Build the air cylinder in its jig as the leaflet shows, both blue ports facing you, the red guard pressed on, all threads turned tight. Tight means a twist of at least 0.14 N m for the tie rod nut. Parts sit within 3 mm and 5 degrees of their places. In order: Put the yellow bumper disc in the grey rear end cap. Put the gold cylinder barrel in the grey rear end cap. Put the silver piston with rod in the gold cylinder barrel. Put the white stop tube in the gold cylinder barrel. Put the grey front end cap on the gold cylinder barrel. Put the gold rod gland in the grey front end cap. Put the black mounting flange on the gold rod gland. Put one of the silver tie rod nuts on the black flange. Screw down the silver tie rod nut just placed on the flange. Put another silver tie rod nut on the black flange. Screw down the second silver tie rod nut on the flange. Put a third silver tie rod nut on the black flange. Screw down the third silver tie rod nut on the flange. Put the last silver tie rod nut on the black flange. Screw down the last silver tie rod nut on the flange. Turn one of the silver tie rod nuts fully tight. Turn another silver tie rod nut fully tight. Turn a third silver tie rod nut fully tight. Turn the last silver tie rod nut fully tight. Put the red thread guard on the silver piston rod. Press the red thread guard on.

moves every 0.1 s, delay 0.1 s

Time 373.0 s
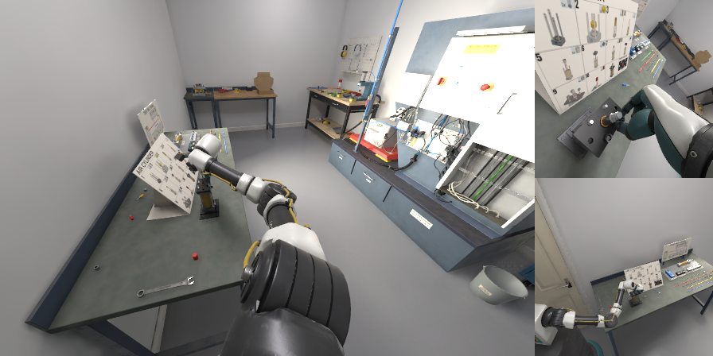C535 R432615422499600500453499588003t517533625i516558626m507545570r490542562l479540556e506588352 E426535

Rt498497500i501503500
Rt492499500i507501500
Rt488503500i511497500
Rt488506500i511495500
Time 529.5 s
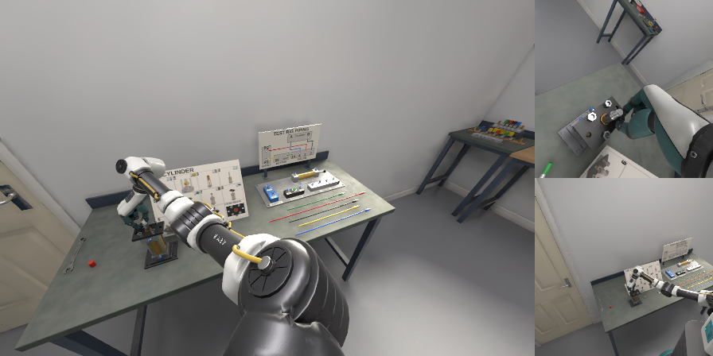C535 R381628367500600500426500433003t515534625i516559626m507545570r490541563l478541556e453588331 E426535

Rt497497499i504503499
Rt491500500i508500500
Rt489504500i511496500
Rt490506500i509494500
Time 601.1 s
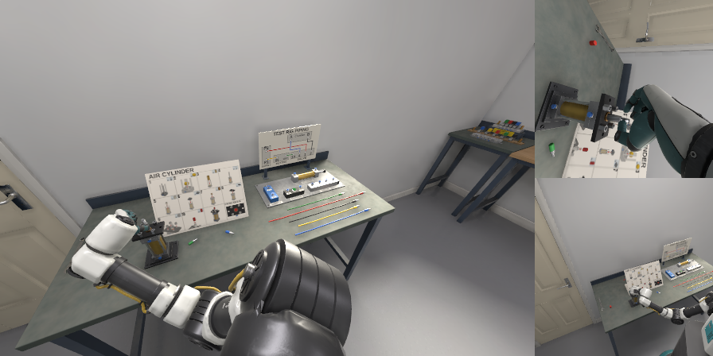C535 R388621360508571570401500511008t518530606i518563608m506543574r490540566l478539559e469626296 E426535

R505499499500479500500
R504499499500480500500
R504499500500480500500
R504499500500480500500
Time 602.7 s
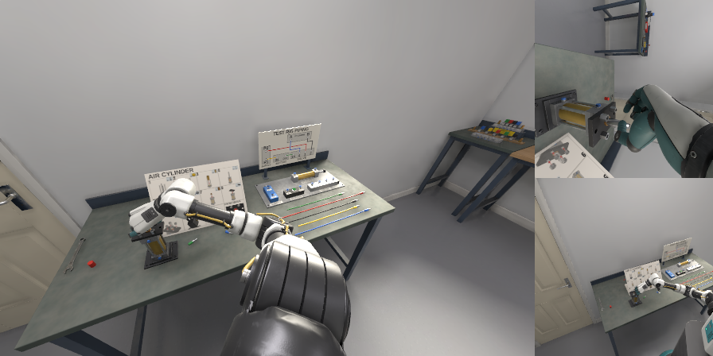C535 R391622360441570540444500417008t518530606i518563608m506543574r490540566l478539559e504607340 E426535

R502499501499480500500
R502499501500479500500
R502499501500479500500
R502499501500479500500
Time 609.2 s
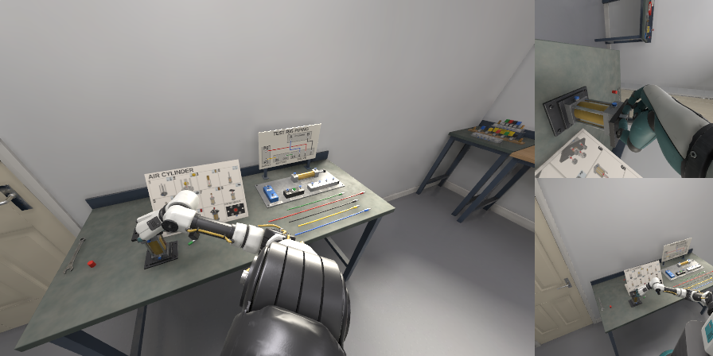C535 R393632362451571551428501431002t516534608i519558608m506545563r490543556l478542551e505616332 E426535

R500498499500507501500t507528476i506473478
hold
hold
hold
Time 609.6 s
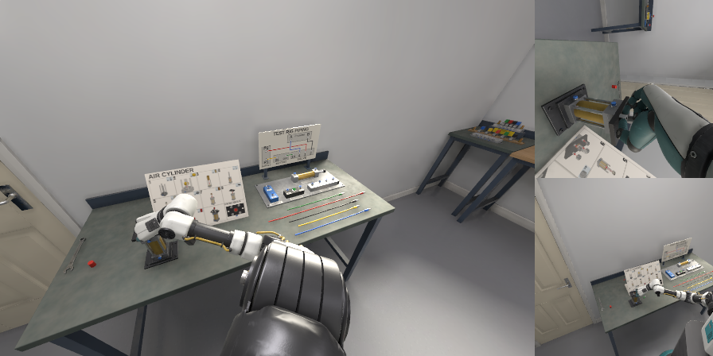C535 R393632362454570554424500435002t517534608i519558608m506545563r490543556l478542551e504618330 E426535

Rt503516490i503485491
Rt499500500i500499500
Rt500498500i500502500
Rt500496500i500504500
Rt500495499i500506499m500499503r500499502l500499501
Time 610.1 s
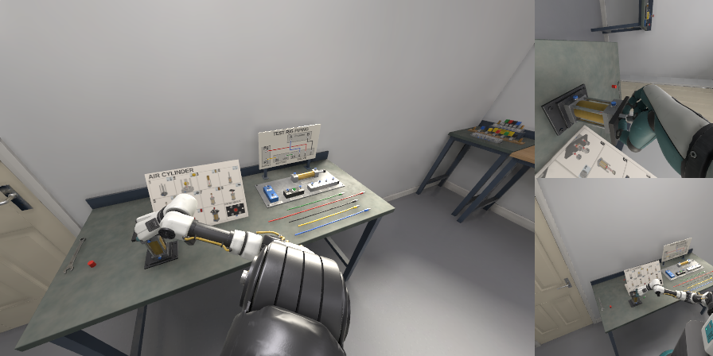C535 R393632362454570554424500435004t517533608i518559608m506545563r490543556l478542551e504617330 E426535

Rt500497499i499504500m500499506r501497503l501497503
Rt500499499m500500507r500499505l500499504
Rt501501499m500500506r500499504l500499503
Ri500499500m500500506r500501505l500499506
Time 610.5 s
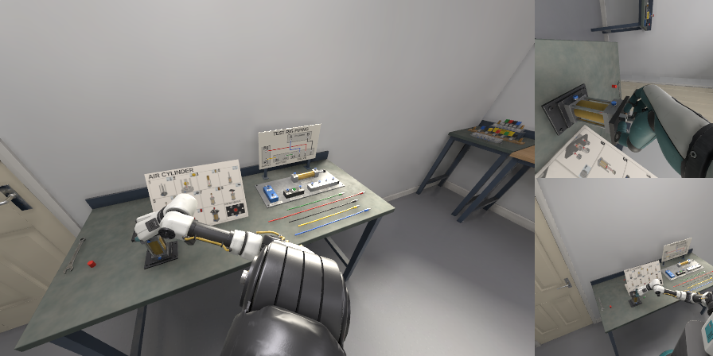C535 R393632362454570554424500435009t517530606i518564608m506544570r490541560l478540554e504617330 E426535

Rt500501500r500499505
Rr500499504
Rr500500502
Rr500500501
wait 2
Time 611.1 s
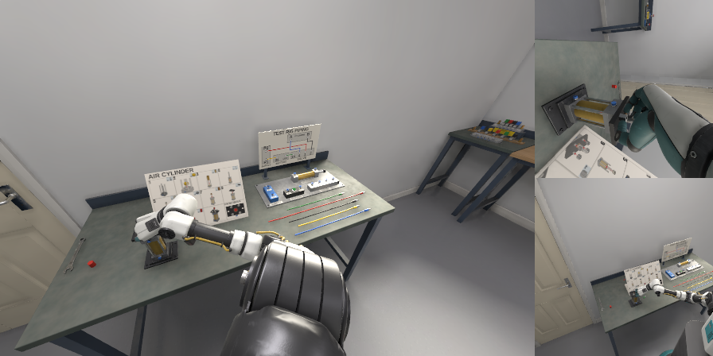C535 R393632362454570554424500435008t517531606i518563608m506544574r490540566l478539559e504617330 E426535

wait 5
R499498498
hold
hold
R500499499
hold
hold
R500499499500492499500
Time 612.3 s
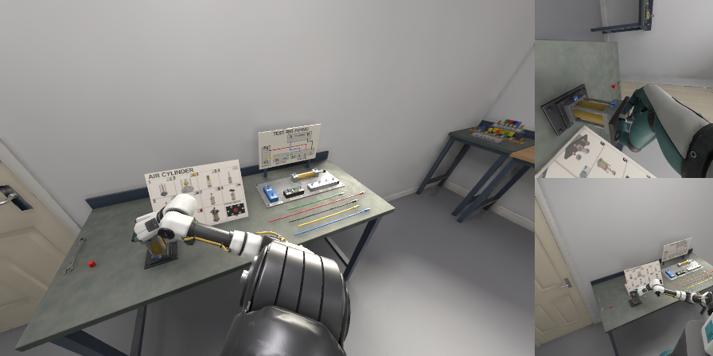C535 R392632362454570554424500435008t517531606i518563608m506544574r490540566l478539559e504618330 E426535

R501499499500484499500
R501498500500480500500
R501498500500480500500
R501498500500480500500
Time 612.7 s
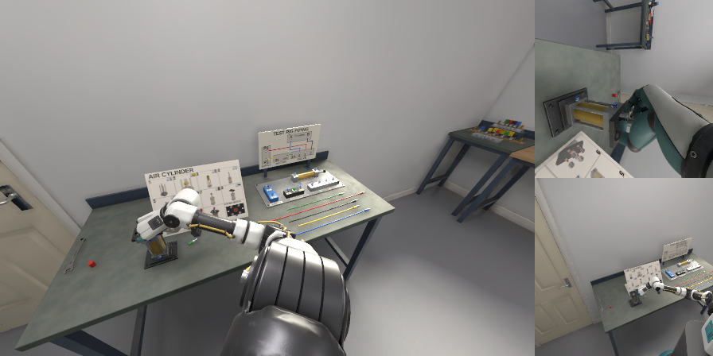C535 R392632362444571544439501421008t517531606i518563608m506544574r490540566l478539559e506612336 E426535

R500498499500480500500
R500498499500480500500
R500498499499482500500
R500498499499488500500
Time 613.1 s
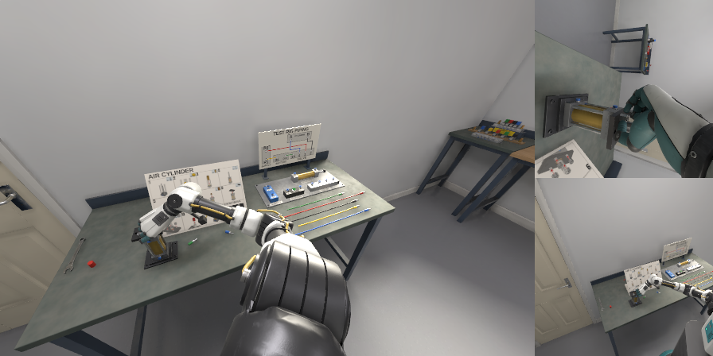C535 R392632361434571525465501406008t517531606i518563608m506544574r490540566l478539559e502605342 E426535

R500498499
hold
hold
Rt500505500i500495500
hold
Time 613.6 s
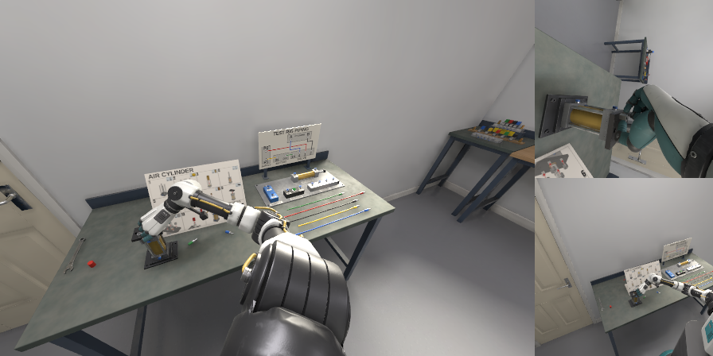C535 R392632361433571522469500405008t517531606i518563608m506544574r490540566l478539559e501605342 E426535

Ri501495500
Rt501498500i501495500
Rt501503497i501495497
Rt502515491i503485490m500500498r500500498l501501498
Rt503526483i505478482m500500497r500500497
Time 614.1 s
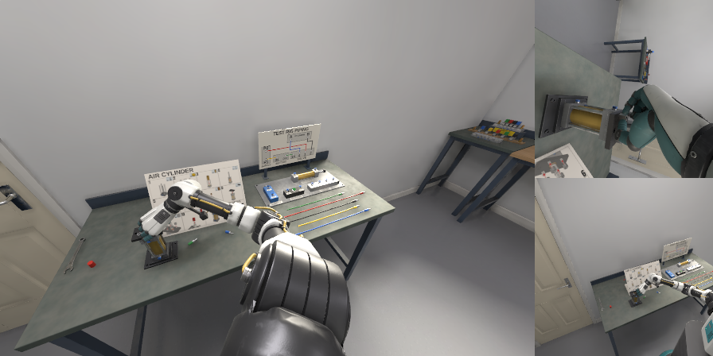C535 R392632361433571522469500405003t518532607i519557608m506544574r490540566l478539559e501605342 E426535

Rt504528481i506476480m500500497l501501497
R501498499501503500500t504529479i506474479m500500497r500500497
R500499498501509500500m500500497r500500497l501500498
R500499498500514500500i506473478m500500497l500500498
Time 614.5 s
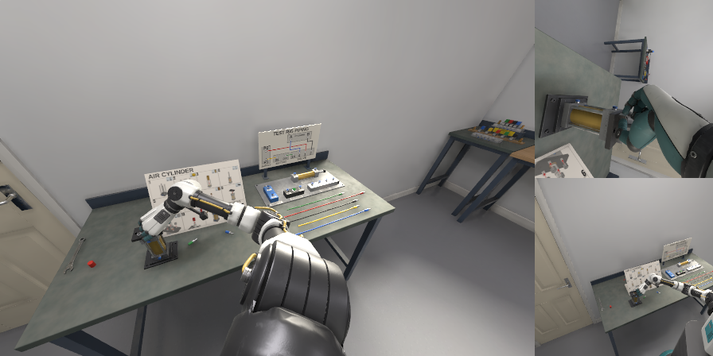C535 R392632361433571523468500405001t518534606i519558608m507544570r490540563l479540556e501605342 E426535

R500499498500516500500m500500497r500500497l500500498
R500499498500514500500
R500499498500511500500i506473478m500500497r500501497l500501498
R499499498500508500500
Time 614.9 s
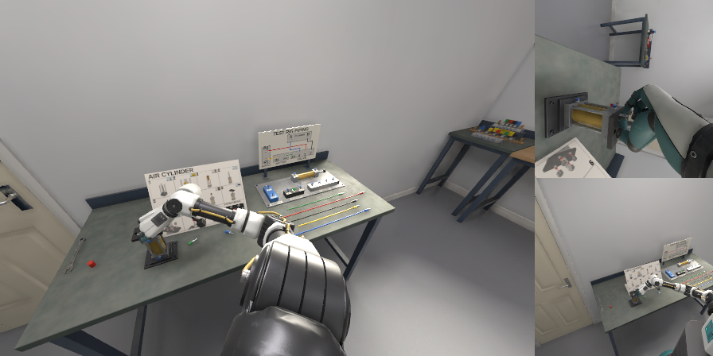C535 R392632362439571536449500414001t517535607i519558608m507544567r490540559l479540554e505608339 E426535

R499499499500506500500
R499499499501506500500t505529477m500501498r500501498l500501498
R499499499501506500500
R500499499500498500500
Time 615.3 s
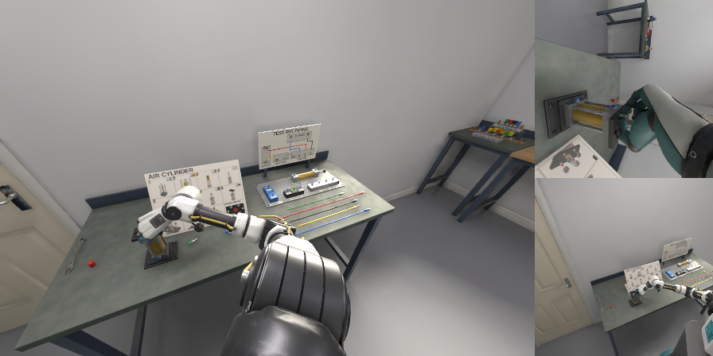C535 R392632362442571541442500418002t517534607i519558608m507544564r490542557l478541552e506610338 E426535

Rr499502499
hold
hold
hold
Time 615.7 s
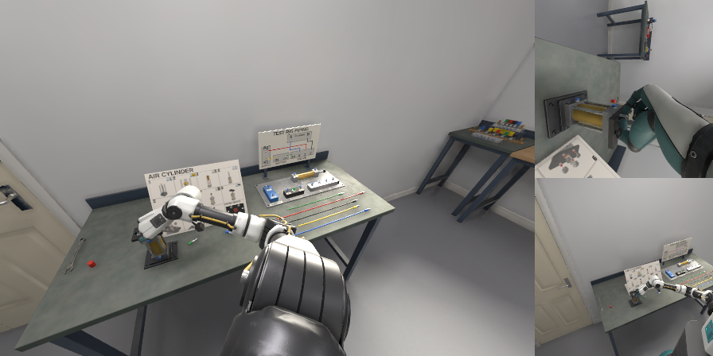C535 R392632362441571539445500416002t517535607i519558608m507545563r490543556l478542551e506609339 E426535

R498499499t503518489i503483489
R498499500t500502499i500498499
Rt500498500i500502500
Rt500496500i500504500
Rt500495500i499506500m500499502r500499502l500499501
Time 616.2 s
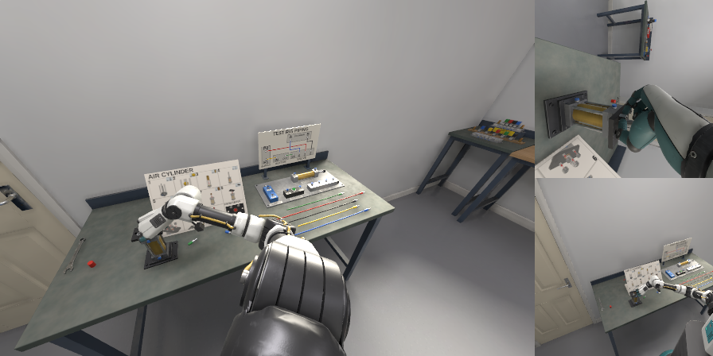C535 R392632362441571539445500417004t517533607i519559608m507545563r490543556l478542551e505609339 E426535

Ri499504500m500499506r500498505l500499504
Rt500499499m500498507r500499504l500499503
Rt501501499m500499507r500498506l501499505
Rt500502499m500500505r500499505
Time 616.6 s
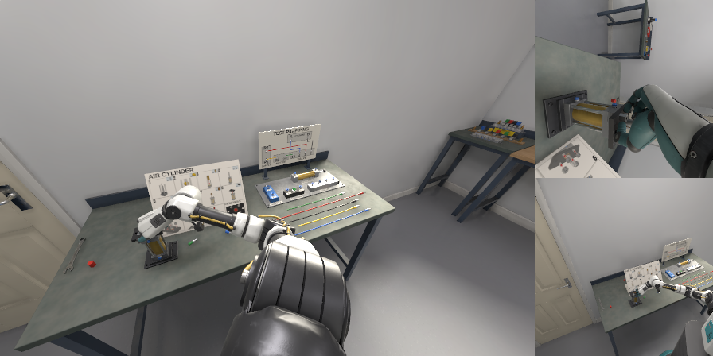C535 R392632362441571539445500417009t517529607i518564608m507543569r490542560l478541554e505609338 E426535

Rm500501504l500500503
Rt500501500r500500502l500500502
Rr500500502
hold
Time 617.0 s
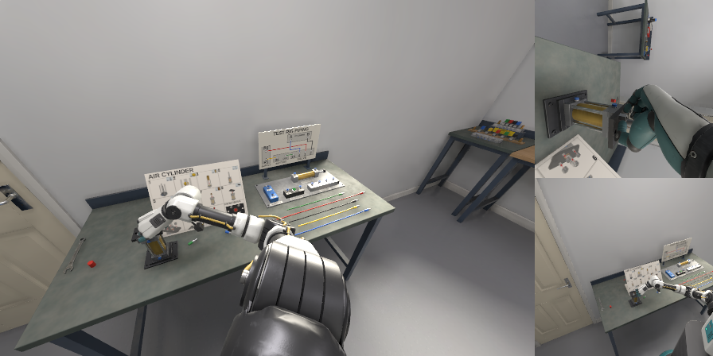C535 R392632362441571539445500417008t517531606i518564608m507544574r490540565l478540558e505609338 E426535

Rl501500501
hold
R500495499
R500488499l500499501
R500477499499501499500
R500466498498503497500
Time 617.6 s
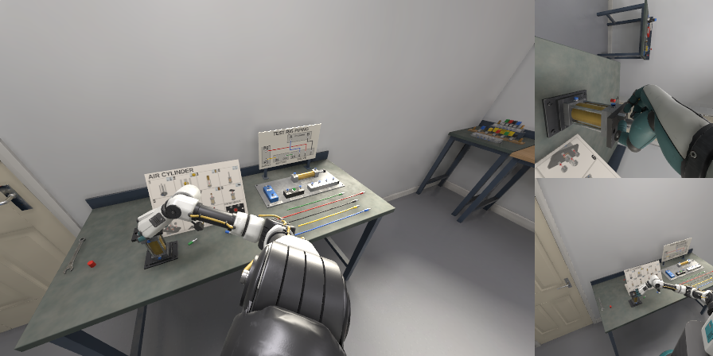C535 R392630362441571539445500417008t518531606i518564608m507544574r490541566l479540559e505609339 E426535

R499465499495506494500
R498472500493510491500
R498482501490512489500
R498487502489513488500
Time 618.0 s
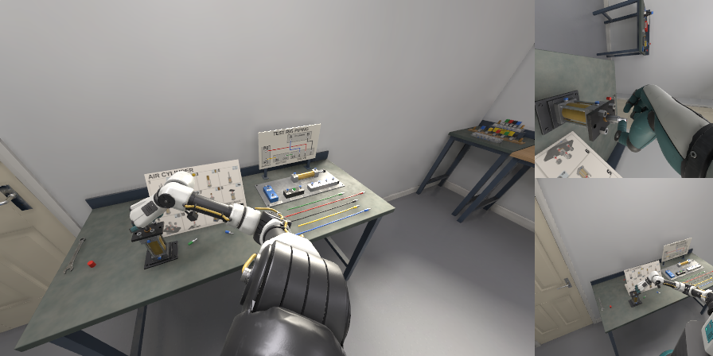C535 R392619362450577539438500421008t518531606i518564608m507544574r490540566l478539560e501605342 E426535

R499488503489513489500
R499489504489513489500
R500491505488513490500
R500491506488514491500
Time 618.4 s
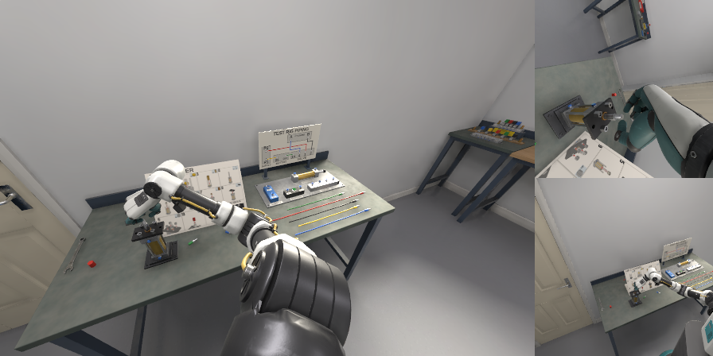C535 R392615364472590532424499435008t518531606i518564608m507544574r490540566l478539560e487605340 E426535

R500493507488514491500
R500495509487513492500
R501498512487513492500
R502501515487514493500
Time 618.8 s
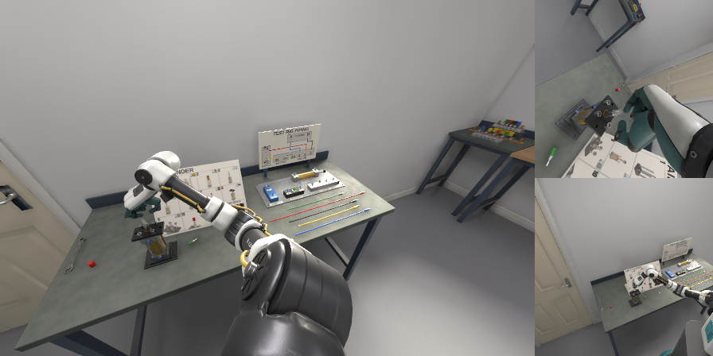C535 R393613366486597521414498449008t518531606i518564608m507544574r490540566l478539560e482603339 E426535

R502504516487514493500
R501508516487514494500
R499510513487513495500
R496512508486513495500
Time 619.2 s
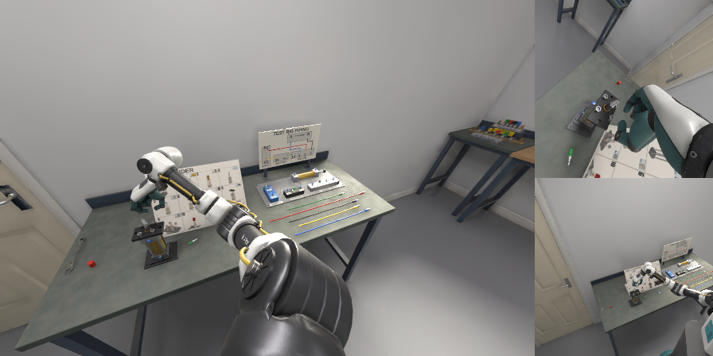C535 R394616372498600504406499466008t518531606i518564608m507544574r490540566l478539560e477599340 E426535

R494512502485513495500
R492513496486511496500
R492511493488509497500
R494508492491506499500
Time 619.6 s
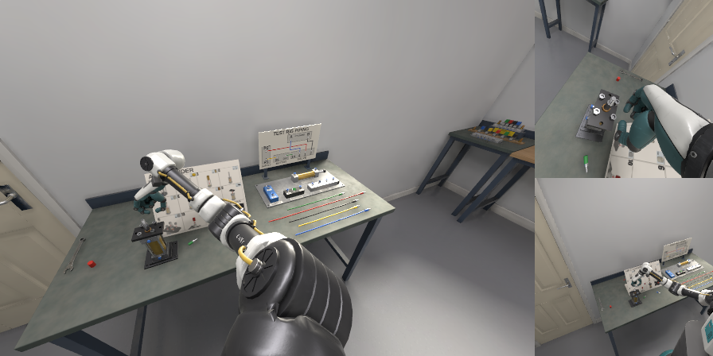C535 R391622373504598481401501485008t518531606i518564608m507544574r490540566l478539560e471596339 E426535

R497504494495504500500
R500501497498502500500
hold
hold
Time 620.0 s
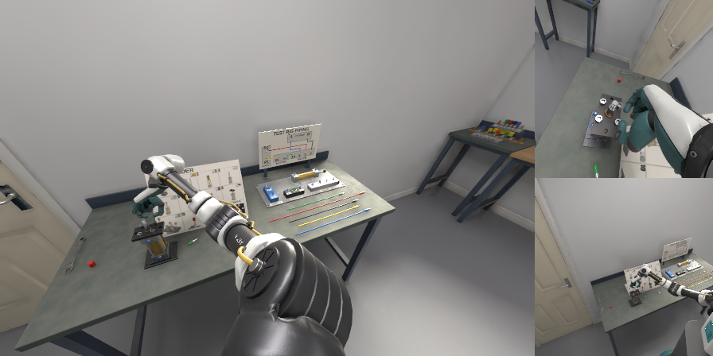C535 R390624372504596474401501489008t518531606i518564608m507544574r490540566l478539560e471597338 E426535

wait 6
R502497498
hold
hold
hold
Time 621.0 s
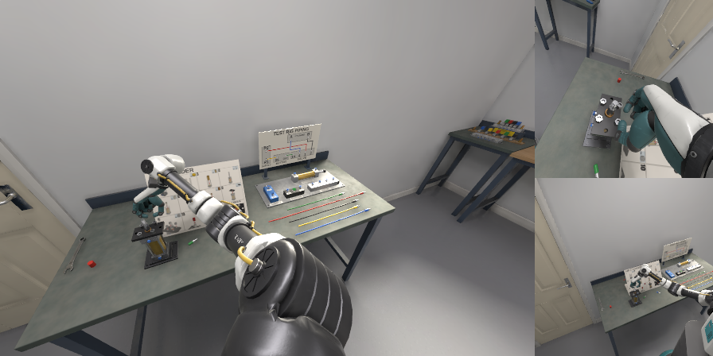C535 R390624371504596474401501489008t518531606i518564608m507544574r490540566l478539560e471597338 E426535

R502503498
R502509498500499501500
R503514498
R502516498
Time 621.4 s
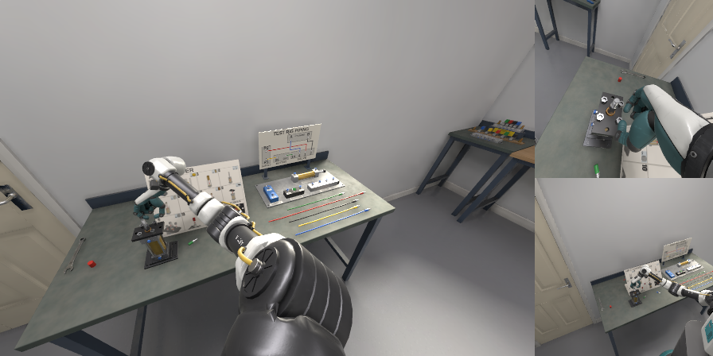C535 R390627371503597474401500488008t518531606i518564608m507544574r490540566l478539560e472598338 E426535

R502515498
R501511498
R501505498
hold
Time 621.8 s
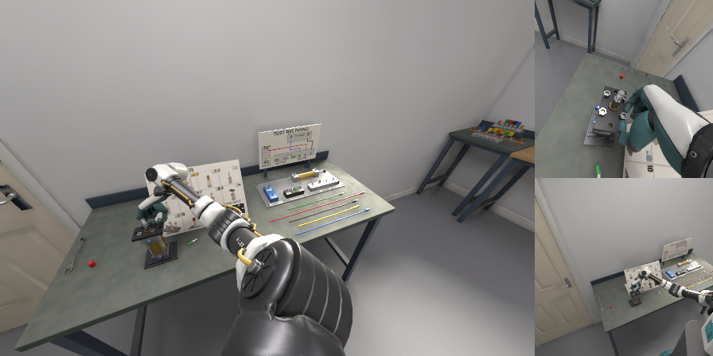C535 R390633371503596474401500488008t518531606i518564608m507544574r490540566l478539560e472599337 E426535

hold
hold
Rt500505500i501494499
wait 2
R501498499t500499500i500499500
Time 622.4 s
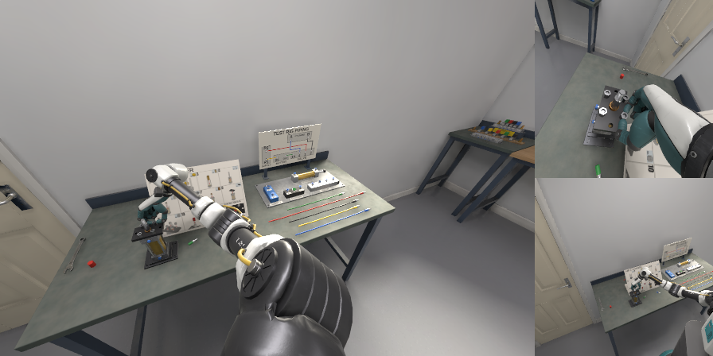C535 R390633371503596474401500488002t517534606i518560608m507544574r490540566l478539560e472600337 E426535

Rt501508495i502490494m500500499r500500499l501500499
Rt503519487i504480486m500500497r500500497l501500497
Rt504526481i506474479
Rt503524483i505475481m500500497r500500497l501500497
R501497498500503500500t503526482i506474480m500500497r500500497l501501497
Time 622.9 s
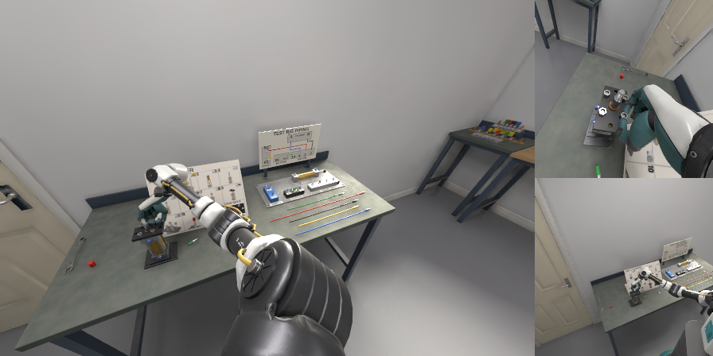C535 R390633371503596474401500488001t519536606i518559608m507544571r490540563l479539557e472600337 E426535

R502497498500509500500t503526480i506473478m500500497
R502497498500514500500m500500497r500500497l500500498
R502498499500516500500m500500497r500501497l500500498
R502498498500516500500
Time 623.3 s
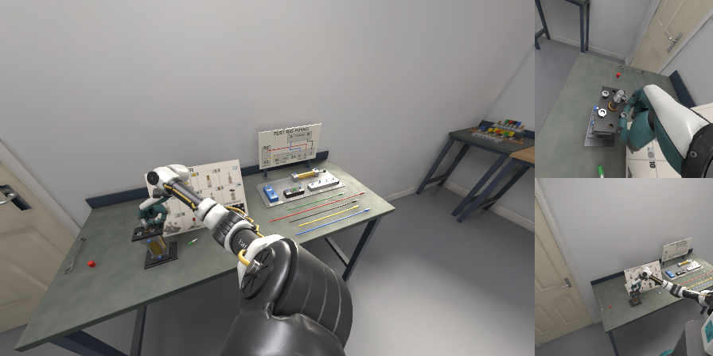C535 R391633371500596473400500501001t518536606i518560608m507544568r490540560l479539554e478603337 E426535

R501498498500516500500m500500497r500501497l500501498
R501498498500514500500
R501498499500510500500
R501498499501507500500m500501498r500501499l500501499
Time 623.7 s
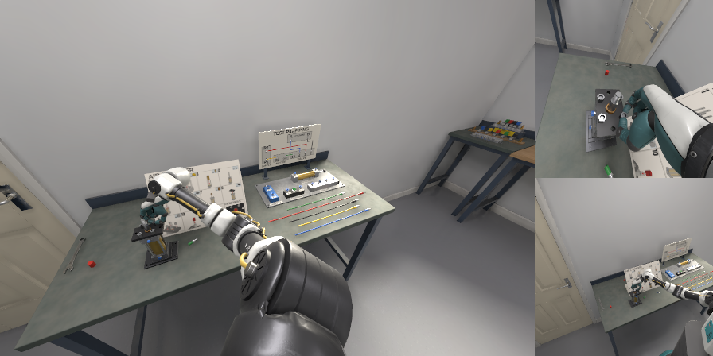C535 R390633371494596474402499521001t518536606i519560608m507544565r490541557l479540552e482606336 E426535

R501498499501506499500
R501498499500506499500
R501498499500506500500
R501498499500505500500
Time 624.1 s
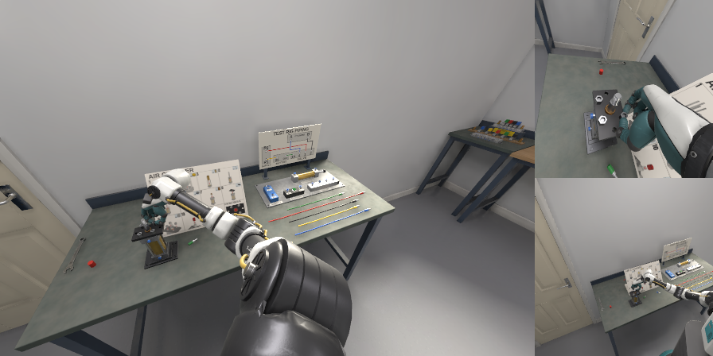C535 R391633371492596475404500529001t517536606i519560609m507545563r490542556l478541551e483608336 E426535

R501498499500505500500i507472476r499501499l500501500
R501498499500506500500
R501498499500506500500
R501498500500506499500
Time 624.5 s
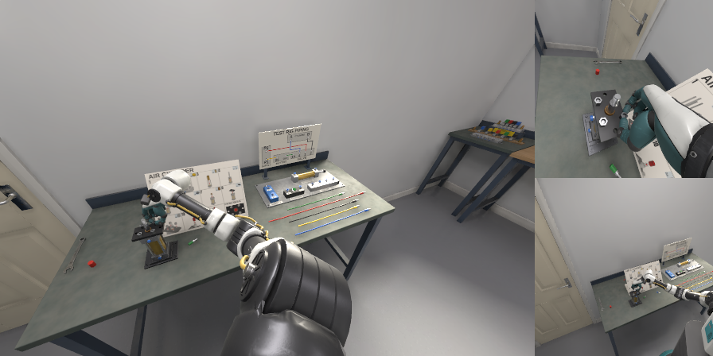C535 R391633371490596475406499534001t517536606i518560609m507545563r490543556l478542551e484609335 E426535

R501498500500506499500
R501498500500506500500
R501498499500506500500
R501498500500506500500
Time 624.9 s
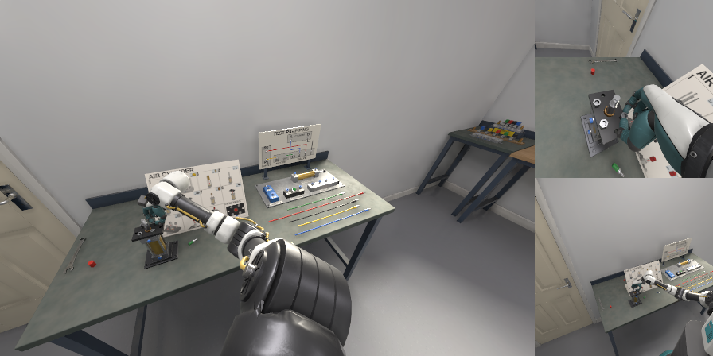C535 R391633371489596476409500541001t516536606i518560609m507545563r489543556l478542551e485610335 E426535

R501498499500499500500
hold
hold
hold
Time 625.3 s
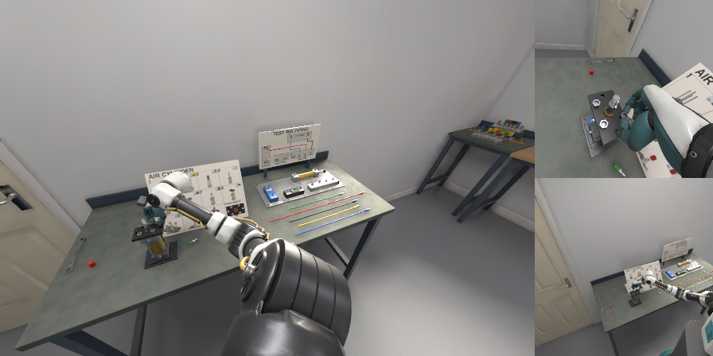C535 R391633371488596476409499542001t516536606i518560609m507545563r489543556l478542551e485610334 E426535

hold
Rt503517489i504481487
R501498500500500499500t501503498i501496498
Rt500498500i500502500
Rt500496500i499504500
Rt500496501i499505500
